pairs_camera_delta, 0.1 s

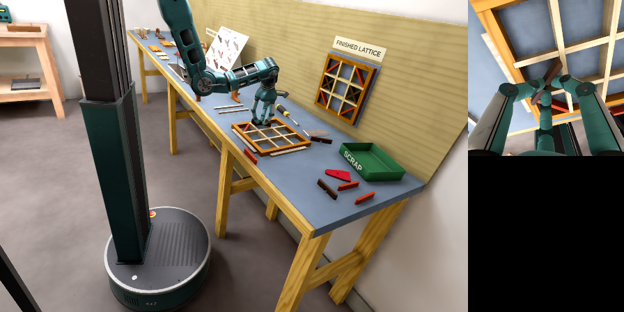R 124 -160 1151, -13 88 46, -28 41 -87, 12, tips 0 -10 153, 14 8 154, -14 8 154. Base. Camera 1393, 10 -83 -55

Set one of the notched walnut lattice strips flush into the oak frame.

position x=+0 y=+4 z=+2 rotation rx=+0.5 ry=+0.0 rz=+0.1 grip=-12 thumb thumb_x=+0 thumb_y=+11 thumb_z=-6 index index_x=-9 index_y=-6 index_z=-5 middle middle_x=+9 middle_y=-6 middle_z=-5 | base forward=+0 left=+0 turn_left=+0.0
